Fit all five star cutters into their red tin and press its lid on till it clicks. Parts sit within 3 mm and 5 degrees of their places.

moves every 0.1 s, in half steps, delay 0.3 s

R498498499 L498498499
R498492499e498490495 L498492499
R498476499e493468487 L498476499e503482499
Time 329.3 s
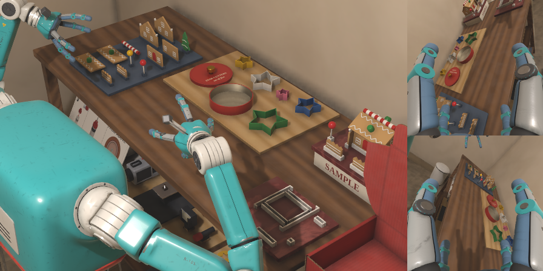C537 R477738578466527590594504534126t500427623i572500623m500572623r428500623e511772479 L399738693588544482485489402126t500573623i573500623m500427623r427500623e322779691

R498460499e491450483 L499460497e503466499
R499452497e491442483 L499452497e503458499
R499452497e493444487 L498452499e501456498
R500458500e493450489 L500456500e499460497
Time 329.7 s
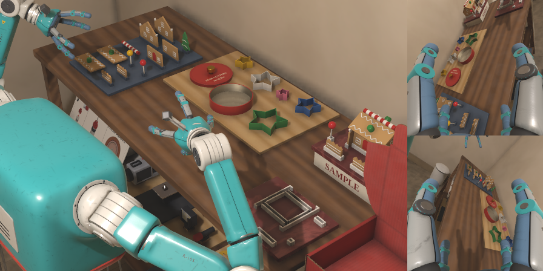C537 R477734578467527590594504534126t500427623i572500623m500572623r428500623e511769478 L399734693588544482485489402126t500573623i573500623m500427623r427500623e322777691

R500470500e494462490 L500470500e499470497
R500486500e495478493 L500486500
hold
hold
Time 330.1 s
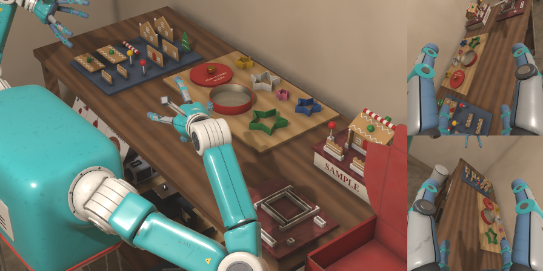C537 R477724578466527590594504534126t500427623i572500623m500572623r428500623e509756475 L399724693588544482485489402126t500573623i573500623m500427623r427500623e323767691

hold
hold
B500500498
B500500492
B500500482
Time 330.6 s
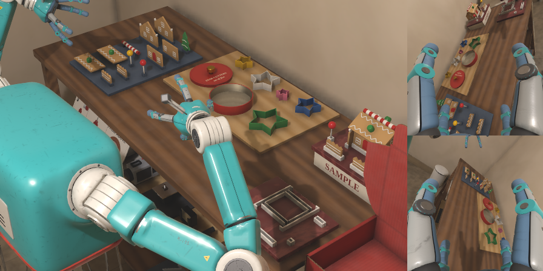C537 R477724578466527590594504534126t500427623i572500623m500572623r428500623e509754474 L399724693588544482485489402126t500573623i573500623m500427623r427500623e323765691

B499500471
L499498497 B499499462
B499498455
R503498499 B499497447
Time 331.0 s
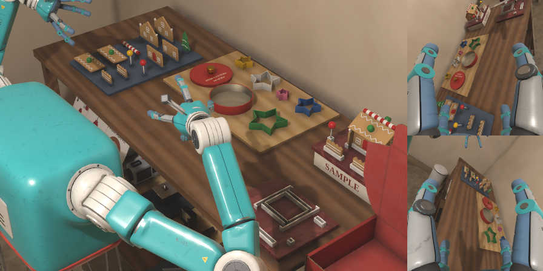C537 R478724576468527591595504532126t500427623i572500623m500572623r428500623e507754472 L402724693588544480483489402126t500573623i573500623m500427623r427500623e325765692

B498497440
L500496500 B498495434
B498493428
L503498499 B498492423
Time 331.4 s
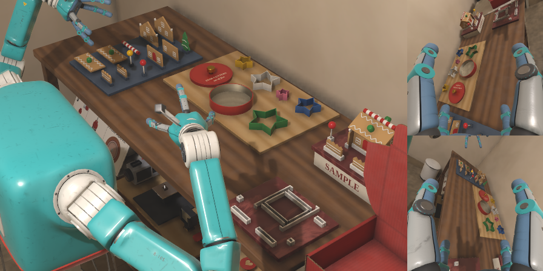C537 R478724565480527594598504519126t500427623i572500623m500572623r428500623e493754458 L418724691584544469470489405126t500573623i573500623m500427623r427500623e341765700

R500498500 B498491420
R498498499 B499489418
L501498498 B499487417
B499485416
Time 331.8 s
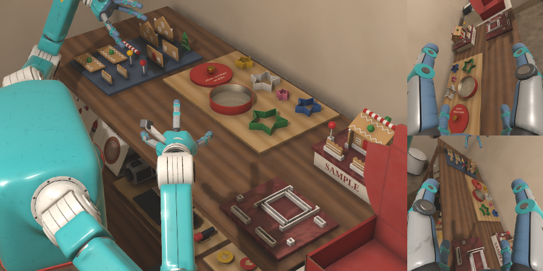C537 R475724548499527596600504499126t500427623i572500623m500572623r428500623e469754440 L442724684576544452452489413126t500573623i573500623m500427623r427500623e369765708

B500483417
B501481419
B502480424
R500498500 B502478431
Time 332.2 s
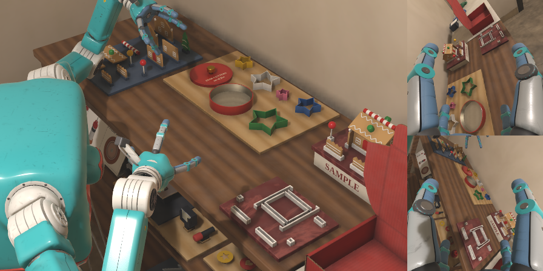C537 R468724530522527594597504476126t500427623i572500623m500572623r428500623e437754427 L467724670563544436433489427126t500573623i573500623m500427623r427500623e402765710

B501476441
B501475450
B501474453
B501472462
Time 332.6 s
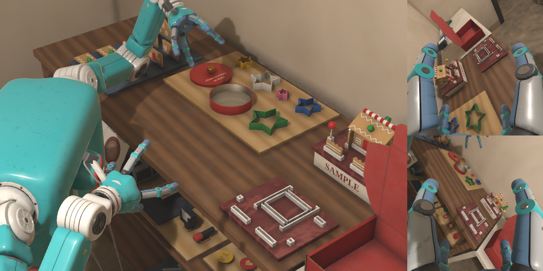C537 R458724514544527586589504454126t500427623i572500623m500572623r428500623e403754421 L490724649546544423417489445126t500573623i573500623m500427623r427500623e437765704

R502498501 L500498500 B500471472
B500470479
L496496502 B499470484
hold
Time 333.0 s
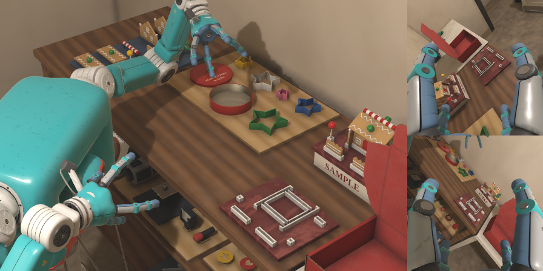C537 R451724505555527579581504441126t500427623i572500623m500572623r428500623e383754421 L502724634535544417410489457126t500573623i573500623m500427623r427500623e457765697

hold
hold
L497498501
R500498500
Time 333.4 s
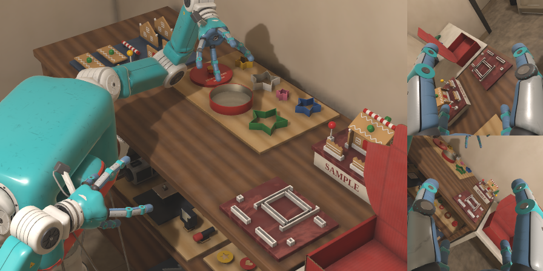C537 R449724503558527576579504438126t500427623i572500623m500572623r428500623e378754421 L505724631531544416409489461126t500573623i573500623m500427623r427500623e462765694

hold
hold
hold
hold
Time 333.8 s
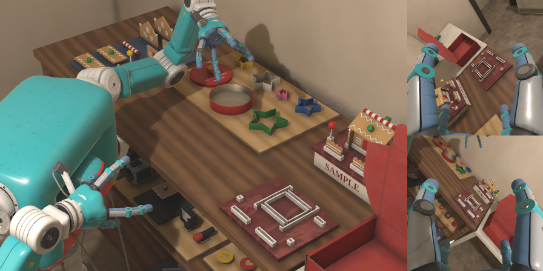C537 R449724503559527576579504438126t500427623i572500623m500572623r428500623e378754421 L505724631531544416409489461126t500573623i573500623m500427623r427500623e462765694

hold
Lt500498499m500501499r501500499 B500500500
Lt500491503m500511503r511500503
Lt500474507m500517505r517500505
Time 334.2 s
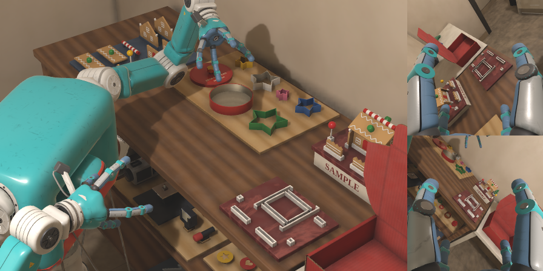C537 R449724503559527576578504438126t500427623i572500623m500572623r428500623e378754422 L505724630531544416409489461126t500573623i573500623m500427623r427500623e463765694

Lt500474506m500517504r517500504
Lt500475503m500517503r517500503
Lt500485500m500517502r517500502
Lt500489499m500517501r517500501
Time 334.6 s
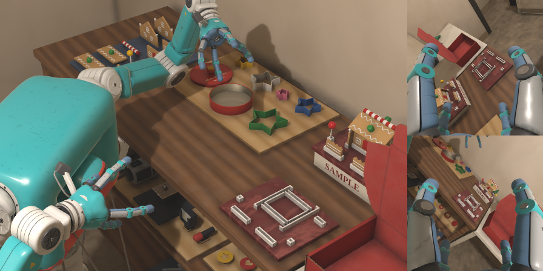C537 R449724503559527576578504438126t500427623i572500623m500572623r428500623e378754421 L506724630531544416409489461115t500563626i573500623m500435625r435500625e463765694

Lt500491498m500517500r517500500
Lt500492498m500515499r517500499
Lt500491496m500511498r517500497
Lt500491496m500508498r516500497
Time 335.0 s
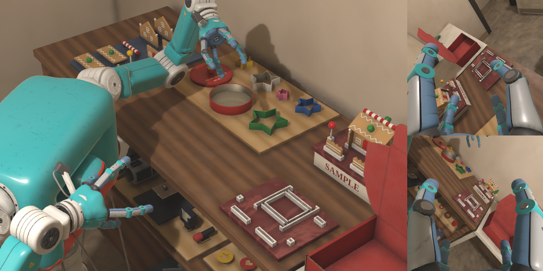C537 R449724503559527576578504438126t500427623i572500623m500572623r428500623e378754421 L505724630531544416409489461069t500538629i573500623m500455628r455500628e463765694

Lm500506497r516500495
Lm500505497r515500494
Lm500505497r515500494
L497496501r514500493
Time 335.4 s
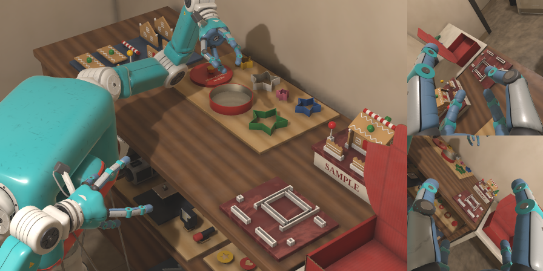C537 R449724503559527576578504438126t500427623i572500623m500572623r428500623e377754422 L505724630531544416409489461043t500527625i573500623m500470627r474500626e463765694

Lm500502499r514500492
Lr513500491
Lr513500491
Lr512500490
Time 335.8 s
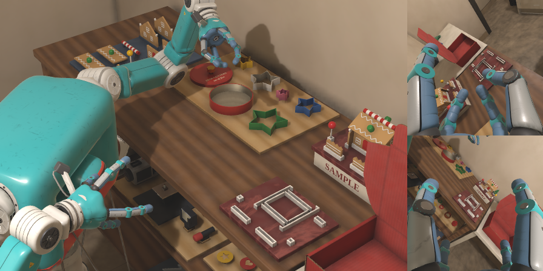C537 R449724503559527576578504438126t500427623i572500623m500572623r428500623e377754422 L505724630531544416409489461034t500524624i573500623m500476624r491500620e463765694

Lr511500489
L506504510502496501500r510500489
L515516527502490504500r508500489
L525530546505482507500r506500491
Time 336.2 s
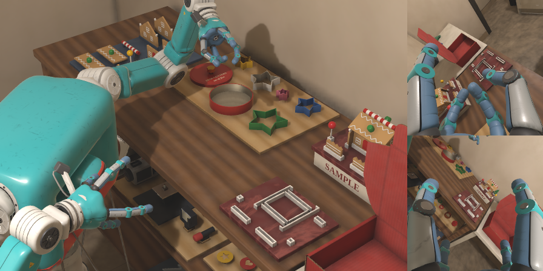C537 R449724503559527576578504438126t500427623i572500623m500572623r428500623e377754422 L505724630531544416409489461034t500524624i573500623m500476623r506500610e463765694

L535542561507474511500r503500493
L539544566509470512500r502500494
L538542563509468512500r501500495
L536540559509468512500r501500495
